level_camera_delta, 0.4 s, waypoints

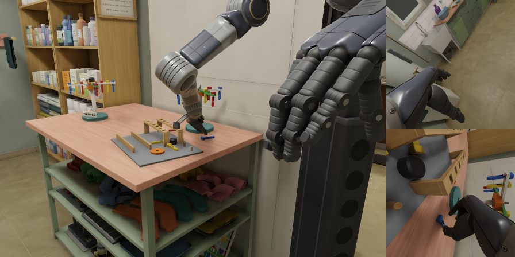R 42 374 1219, 56 76 33, -51 0 86, 17, tips 15 24 125, 15 69 125, 7 44 74, -10 40 66, -21 39 60. L 135 86 267, 0 100 0, 96 0 27, 96, tips 15 12 123, 21 -106 124, 4 -106 125, -13 -107 122, -28 -104 102. Base. Camera 1215, 0 28 96, 100 0 0

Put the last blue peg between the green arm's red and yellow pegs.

R498527501500499500500t500500500i500500500m500500500r500500500l500500500 L500500500500500500500 B500500500
